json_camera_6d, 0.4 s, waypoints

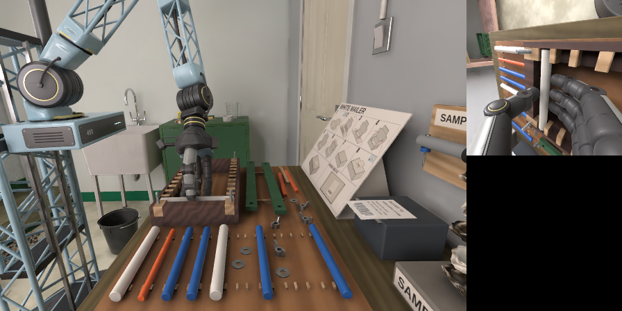R -101 96 613, 4 94 -35, 5 35 94, 18, tips 0 -21 176, 30 20 178, 0 20 178, -30 20 178. Camera 322, -5 -96 -27
{"arm": {"position": [-0.101, 0.096, 0.613], "rotation": [-0.998, 0.053, 0.037, 0.054, 0.350, 0.935], "gripper": 0.018, "thumb": [0.000, -0.021, 0.176], "index": [0.030, 0.020, 0.178], "middle": [0.000, 0.020, 0.178], "ring": [-0.030, 0.020, 0.178]}}

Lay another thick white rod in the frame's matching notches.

{"arm": {"position": [-0.101, 0.091, 0.614], "rotation": [-0.998, 0.052, 0.041, 0.057, 0.350, 0.935], "gripper": 0.022, "thumb": [0.000, -0.024, 0.176], "index": [0.030, 0.021, 0.178], "middle": [0.000, 0.021, 0.178], "ring": [-0.030, 0.022, 0.178]}}
